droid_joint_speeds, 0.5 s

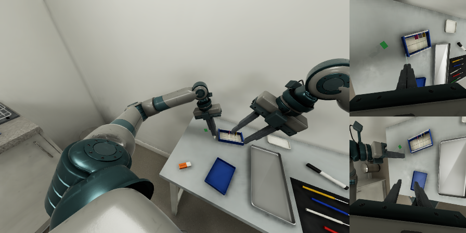R joints 93 13 -74 105 -81 83 -96, 499 115 232, -6 38 -92, 15 -91 -38, 44. L joints 51 52 -41 114 82 -89 75, 583 245 79, 16 -41 -90, 39 -81 44, 0. Torso joints 683. Base. Camera 114 64 568, 53 57 -63, 73 -68 0

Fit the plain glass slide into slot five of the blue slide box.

[0.00, 0.01, 0.00, 0.01, 0.01, 0.00, 0.00, 0.65, 0.51, -0.42, -0.55, -0.44, -0.26, -0.41, 0.30, 1.00, 0.001, 0.000, 0.000, 0.000]
